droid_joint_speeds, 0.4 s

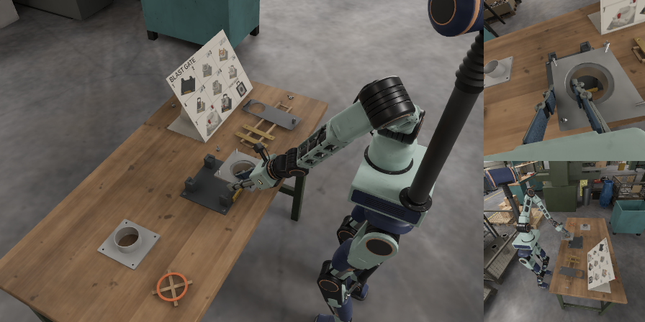R joints -88 44 -45 137 30 -20 -150, 451 233 113, 72 -1 -69, -2 -100 -1, 36. Torso joints 437. Base. Camera 6 1011 1140, 33 -61 -72, -88 -47 -1

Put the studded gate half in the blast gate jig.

[-0.07, 0.05, -0.01, -0.03, -0.06, 0.03, 0.10, 0.80, -0.001, 0.000, 0.000, 0.000]
